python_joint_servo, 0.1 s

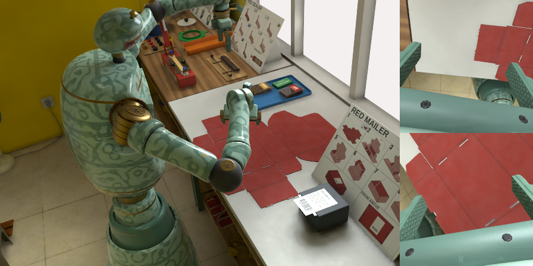R joints 73 47 -66 121 103 -76 22, 449 -75 985, 16 60 -78, 93 -36 -9, 110. L joints 121 54 -101 85 145 -122 73, 527 355 1097, 0 0 -100, 0 -100 0, 110. Torso joints 302. Base. Camera 109 -1281 1845, 12 81 -58, 96 -24 -13
right.servo_j([1.278, 0.828, -1.155, 2.116, 1.801, -1.322, 0.391])
right.gripper.move(0.110)
left.servo_j([2.114, 0.936, -1.759, 1.479, 2.526, -2.135, 1.274])
left.gripper.move(0.110)
torso.move(0.302)
base.move(0.000, 0.000, 0.000)

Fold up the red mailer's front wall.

right.servo_j([1.397, 0.819, -1.258, 2.106, 1.923, -1.518, 0.402])
left.servo_j([2.110, 0.936, -1.758, 1.479, 2.523, -2.132, 1.273])
torso.move(0.303)
